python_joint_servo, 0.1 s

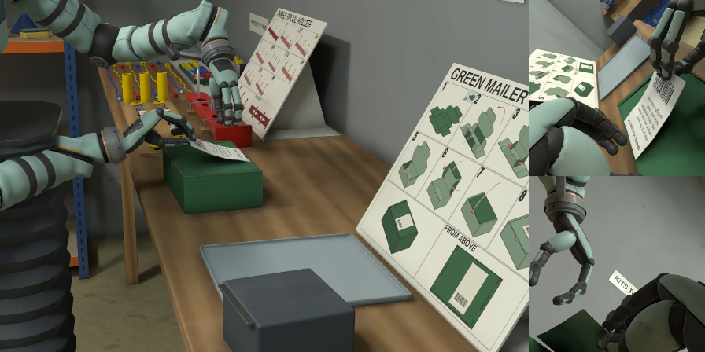R joints -4 11 -53 105 -87 -59 120, 382 -21 111, 91 12 -40, 41 -7 91, 0, tips 13 34 104, 18 42 105, 4 43 105. L joints 41 33 -36 98 93 -80 -5, 460 58 123, 3 -10 -99, -26 96 -11, 30, tips 13 -18 104, 18 -60 105, 4 -61 105. Torso joints 349. Base. Camera 283 -1376 446, 16 94 -29, 99 -17 0
right.servo_j([-0.061, 0.194, -0.924, 1.826, -1.521, -1.027, 2.100])
right.gripper.move(0.000)
right.move_thumb(0.013, 0.034, 0.104)
right.move_index(0.018, 0.042, 0.105)
right.move_middle(0.004, 0.043, 0.105)
left.servo_j([0.709, 0.583, -0.626, 1.707, 1.621, -1.391, -0.087])
left.gripper.move(0.030)
left.move_thumb(0.013, -0.018, 0.104)
left.move_index(0.018, -0.060, 0.105)
left.move_middle(0.004, -0.061, 0.105)
torso.move(0.349)
base.move(0.000, 0.000, 0.000)

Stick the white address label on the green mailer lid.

right.servo_j([-0.059, 0.204, -0.944, 1.759, -1.595, -1.084, 2.228])
right.move_thumb(0.015, 0.041, 0.102)
right.move_index(0.017, 0.036, 0.102)
right.move_middle(0.004, 0.041, 0.104)
left.servo_j([0.797, 0.507, -0.695, 1.610, 1.611, -1.427, -0.069])
